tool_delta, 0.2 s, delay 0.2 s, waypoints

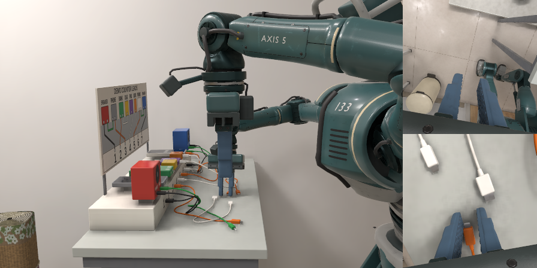R 66 377 1312, -5 98 -20, -97 0 24, 20. L 34 150 663, 0 100 0, 9 0 100, 22. Base. Camera 392, 0 14 99, 100 3 0

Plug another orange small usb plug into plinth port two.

R500502500500500500500 L500500500500501499500 B500500500
